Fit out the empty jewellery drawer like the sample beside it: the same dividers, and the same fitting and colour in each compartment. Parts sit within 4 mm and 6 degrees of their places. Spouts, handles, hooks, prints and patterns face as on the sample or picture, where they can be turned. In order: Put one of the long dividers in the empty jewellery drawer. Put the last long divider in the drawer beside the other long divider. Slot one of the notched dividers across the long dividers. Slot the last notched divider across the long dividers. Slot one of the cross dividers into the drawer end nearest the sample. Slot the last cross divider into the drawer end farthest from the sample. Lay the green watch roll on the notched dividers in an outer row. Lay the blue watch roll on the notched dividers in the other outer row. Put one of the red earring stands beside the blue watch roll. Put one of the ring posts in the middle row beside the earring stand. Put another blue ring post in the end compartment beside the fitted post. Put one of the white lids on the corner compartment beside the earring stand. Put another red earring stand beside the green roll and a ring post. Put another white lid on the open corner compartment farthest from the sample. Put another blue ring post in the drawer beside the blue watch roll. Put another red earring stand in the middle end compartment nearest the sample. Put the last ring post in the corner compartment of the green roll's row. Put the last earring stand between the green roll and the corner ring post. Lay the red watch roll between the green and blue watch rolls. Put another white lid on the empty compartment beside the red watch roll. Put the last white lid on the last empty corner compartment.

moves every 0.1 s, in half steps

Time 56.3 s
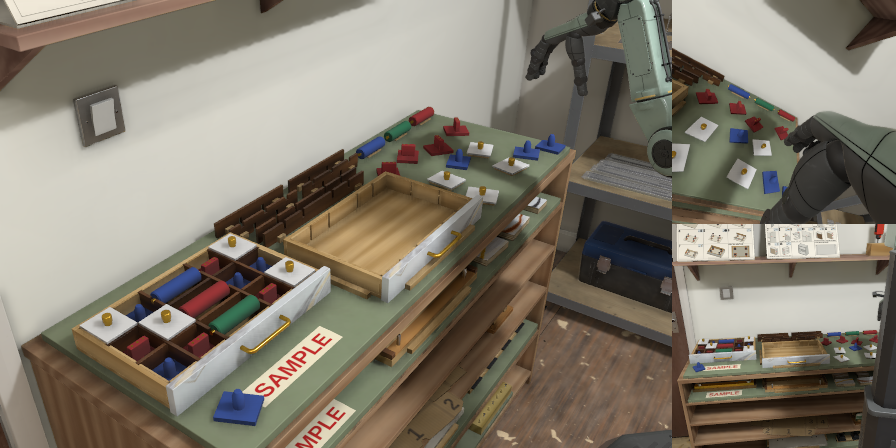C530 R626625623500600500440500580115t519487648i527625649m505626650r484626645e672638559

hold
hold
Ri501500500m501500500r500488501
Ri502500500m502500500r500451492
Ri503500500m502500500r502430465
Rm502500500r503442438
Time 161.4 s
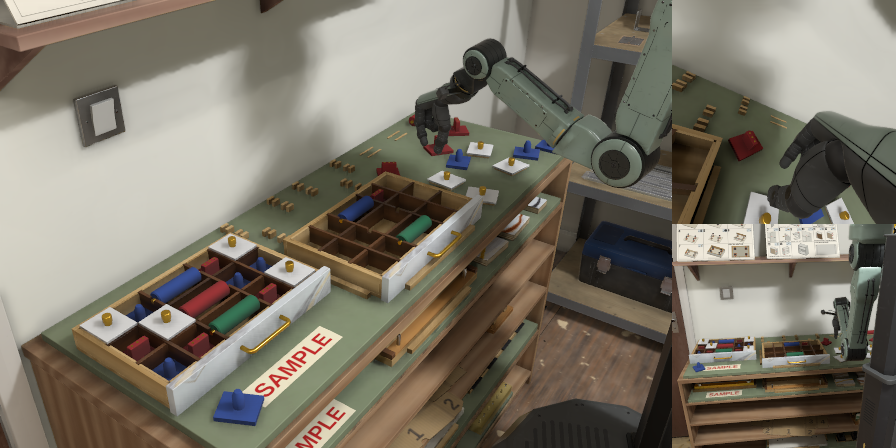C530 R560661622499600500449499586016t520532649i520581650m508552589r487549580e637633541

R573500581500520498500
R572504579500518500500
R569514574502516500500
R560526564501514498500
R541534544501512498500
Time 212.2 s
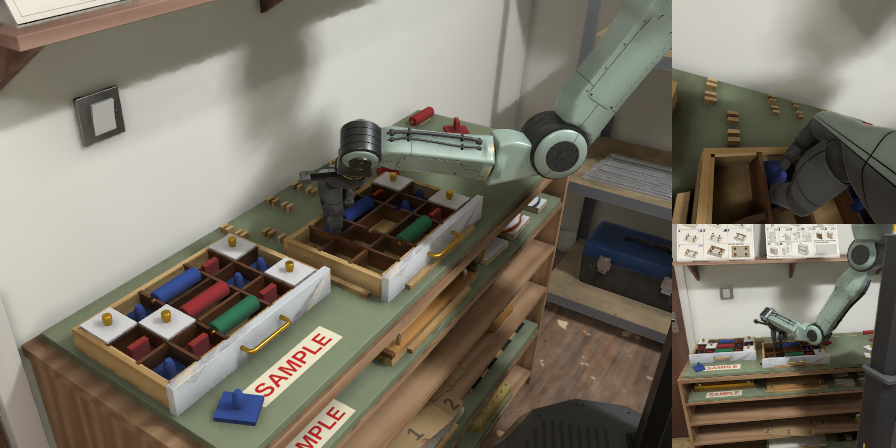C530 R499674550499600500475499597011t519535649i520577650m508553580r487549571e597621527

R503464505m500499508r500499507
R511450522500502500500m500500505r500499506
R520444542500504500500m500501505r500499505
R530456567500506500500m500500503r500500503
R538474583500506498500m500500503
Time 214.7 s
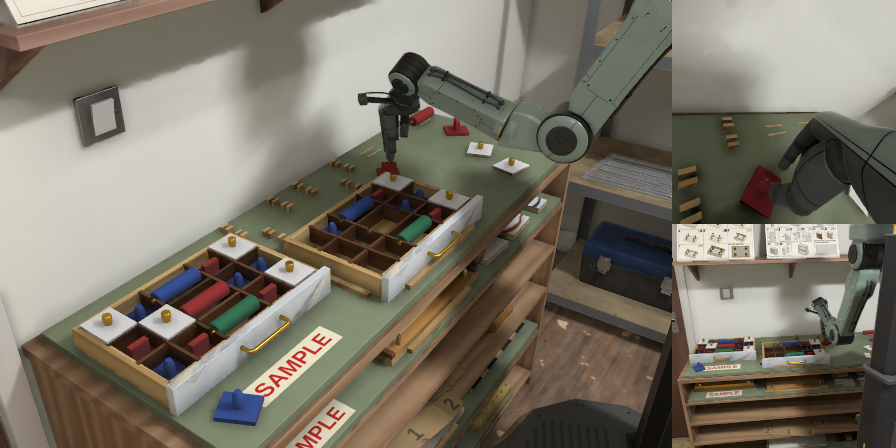C530 R533669626500600500495500600010t519535649i520577650m508552590r487548579e612626552

R503514497500498500500
R501522498
R500528500t500502500i500497500
R500528500t500505500i501494500
R500524500i501494500
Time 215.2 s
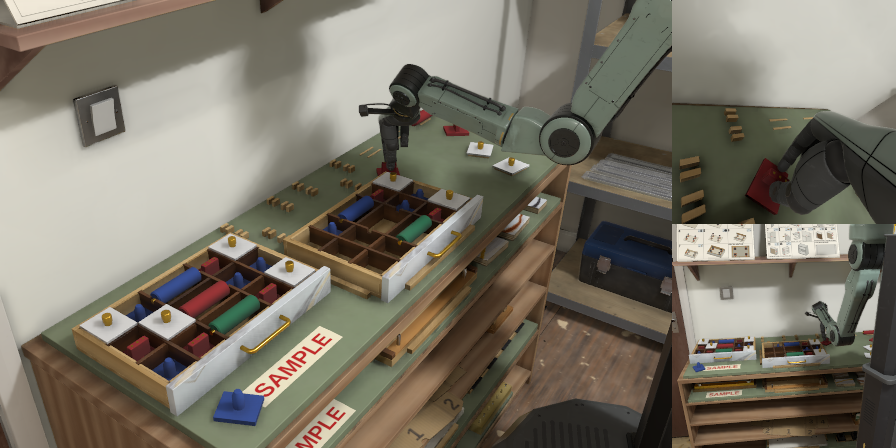C530 R534675626500600500494500600005t519538649i521573651m508552590r487548579e613626551

R500514500t500504500i501494500
Rt500504500i500494500
Rt500504500i500494500
Rt500501500i500497499
Rt500505498i501493497m500500498r500500499
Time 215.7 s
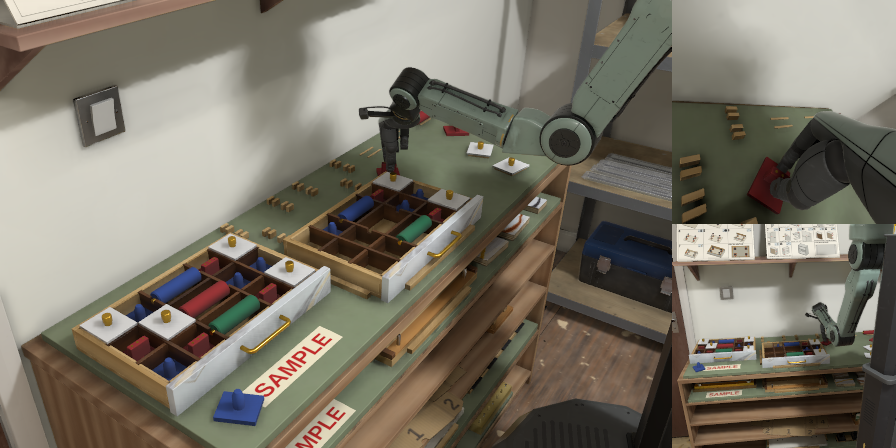C530 R534676626500600500494500600001t519540649i521568651m508552589r487548579e613626551

Rt501509497i502490496m500499496r500500496
R500496498t501510497
R500480498500498500500i501492497m500500496r500500496
R500458498500496500500t501508498m500500496r500500497
R497434488500492500500m500500496r500500497
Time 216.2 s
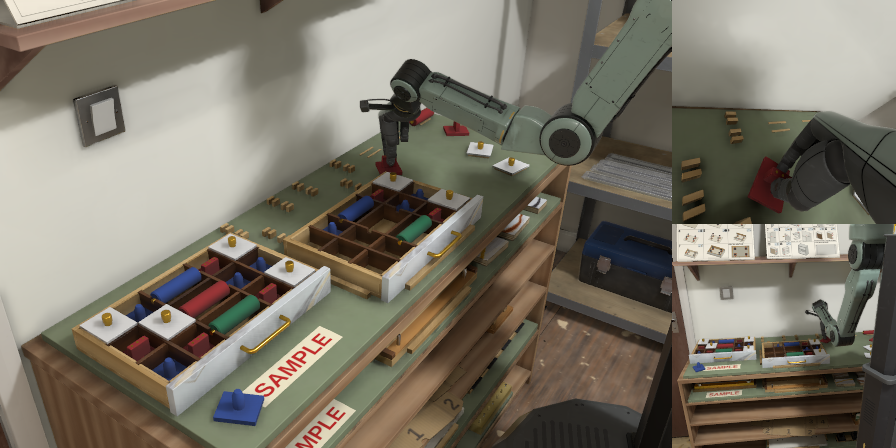C530 R534670625500600500492500600000t519541649i522567650m508552583r487549574e613626551

R492420473500488500500i501493498m500500496r500501497
R486424450500484500500t502507498m500500496r500501497
R478440427500482500500m500500496r500501497
R472464410500480498500m500501497r500501497
R470482402500478498500t501507498m500501498
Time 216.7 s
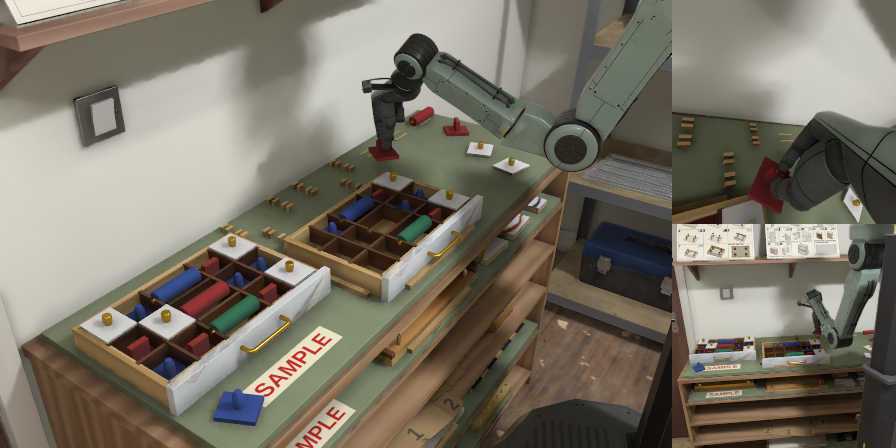C530 R528654607500600501475499597000t519541648i522568650m508552577r487550569e614627547

R470494400500478500500
R469500398500476500500m500501498r499502499
R469502398498476499500
R469502398498476500500
R470502400498474500500
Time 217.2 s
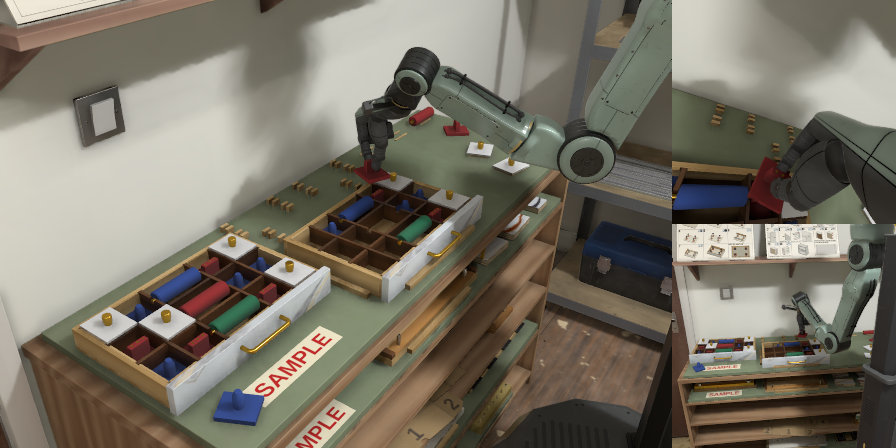C530 R520654579499600502454498589000t519541648i522568650m508554575r486552568e616629538

R470502400498474500500
R470500400498476500500
R470500400500476500500
R469500398500476500500
R470502400498478500500
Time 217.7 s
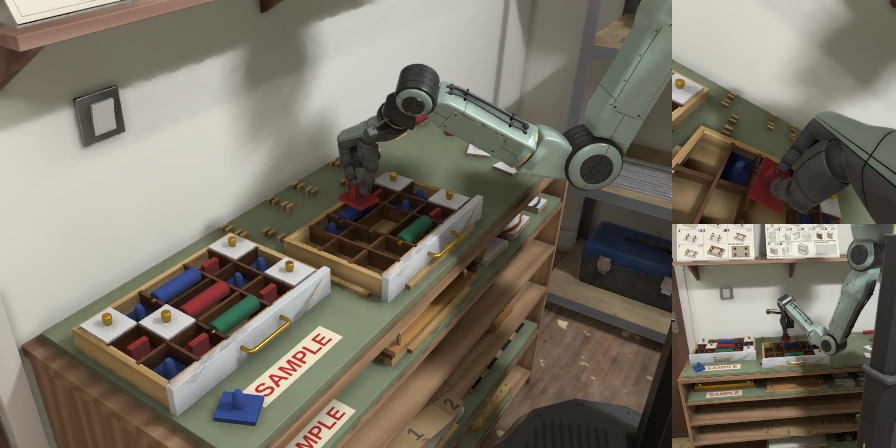C530 R512654551499600502435498576000t519541648i522568650m508554575r486552568e615629531

R470502400498480500500
R470506402498480500500
R473520414498484500500
R477536431498488500500
R486540458498490500500
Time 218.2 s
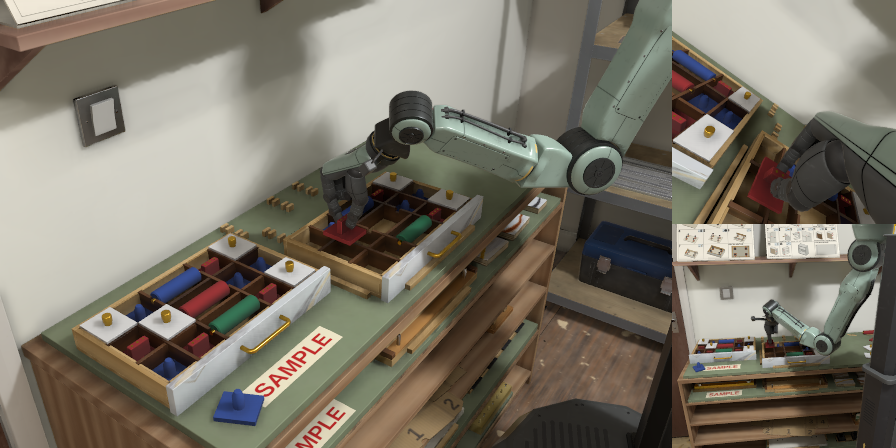C530 R505659528499600502424498565000t519541648i522568650m508554575r486552568e612628525

R496536482498494500500
R500522498
R500508502
hold
hold
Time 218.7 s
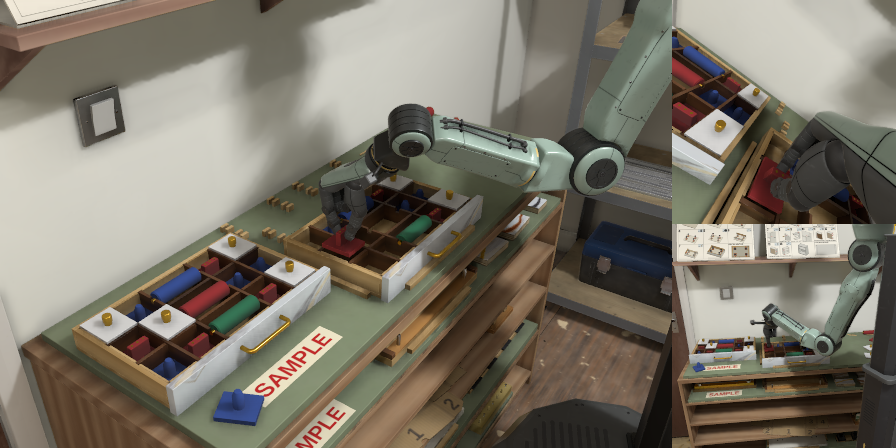C530 R504663527499600501423499564000t519541648i522568650m508554575r486552568e613628525

R500502502
R499506502500502500500
R499508502
R500506500
R500508500
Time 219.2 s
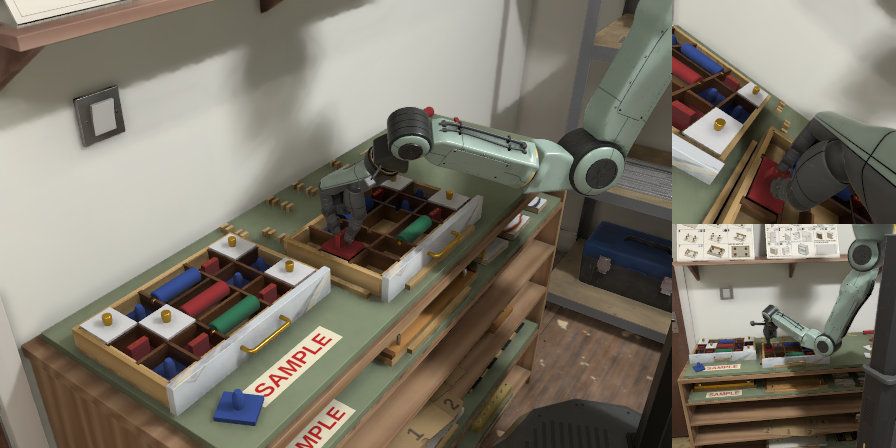C530 R504665527499600501424499564000t519541648i522568650m508554575r486552568e613628525

R500512500
R500518500
R500524500
R500526500
R500524500
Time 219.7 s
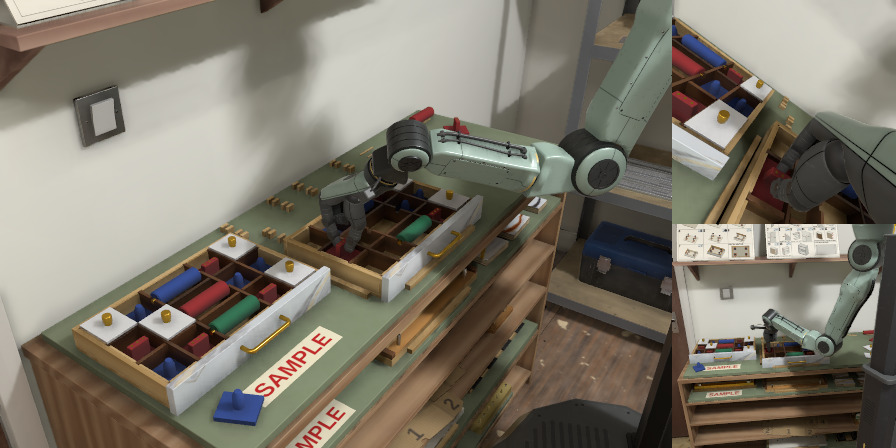C530 R504671527499600501424499564001t519541649i522567650m508554575r486552568e614628525

R500522500
R500516500
R500510500
R500506500t502506499i501496499
Rt500502500i500499500
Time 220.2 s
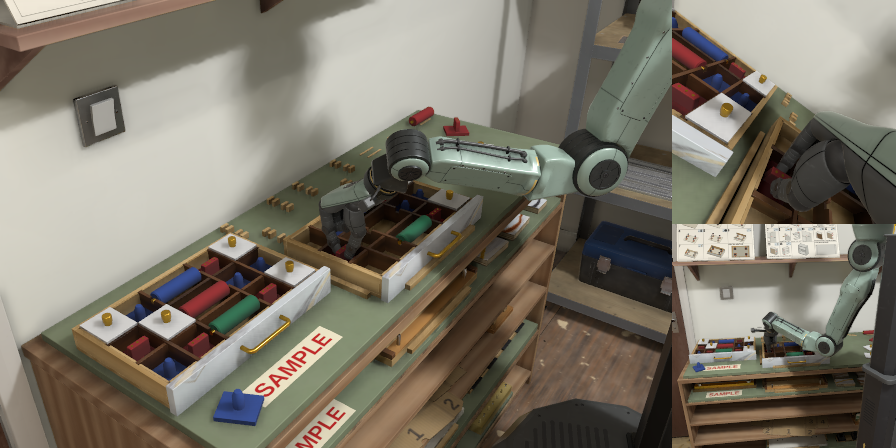C530 R504674527499600501424499564001t519541649i522568650m508554575r486552568e615629525

Rt500499500i500500499
Ri500500499
Rt500499500i500501500
Rt500499500
Rt500497500i499503500
hold
